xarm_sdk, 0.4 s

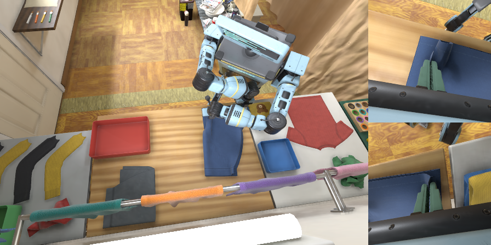R 255 88 804, 5 -5 -100, -59 80 -7, 4. L 402 -78 806, -30 -22 -93, -60 80 0, 2. Base. Camera 986 34 1835, -39 -19 -90, -48 88 2
right.set_servo_cartesian([255.3, 88.0, 803.8, -176.0, 0.4, -143.6])
right.set_gripper_position(33)
left.set_servo_cartesian([402.4, -78.2, 805.9, 179.9, -22.1, -143.3])
left.set_gripper_position(19)
base.move(0.0, 0.0, 0.0)

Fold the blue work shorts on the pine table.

right.set_servo_cartesian([254.6, 88.6, 803.9, -176.2, 0.4, -143.6])
right.set_gripper_position(0)
left.set_servo_cartesian([410.2, -84.1, 808.2, 180.2, -22.1, -143.1])
left.set_gripper_position(0)
base.move(0.1, -0.1, 0.0)
